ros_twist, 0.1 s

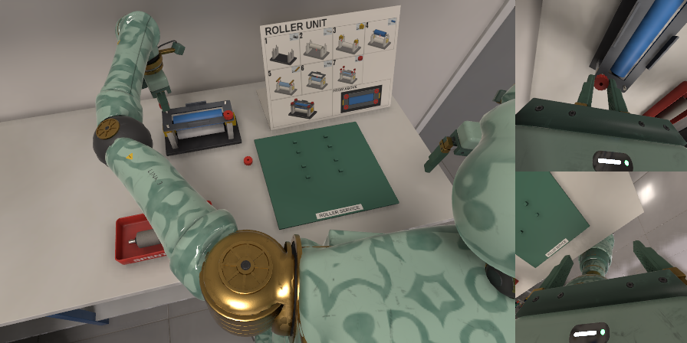R 350 -177 1067, 0 0 -100, -9 -100 0, 110. L 561 526 996, 0 1 -100, -84 -54 0, 24. Base. Camera -5 225 1584, 52 3 -85, 7 -100 0

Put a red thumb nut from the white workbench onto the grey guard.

right_twist: {linear: {x: 0.000, y: 0.000, z: 0.000}, angular: {x: 0.00, y: 0.00, z: 0.00}}
right_gripper: {position: 0.110}
left_twist: {linear: {x: -0.010, y: 0.003, z: -0.019}, angular: {x: 0.00, y: 0.00, z: 0.00}}
left_gripper: {position: 0.000}
cmd_vel: {linear: {x: 0.000, y: 0.000}, angular: {z: 0.00}}
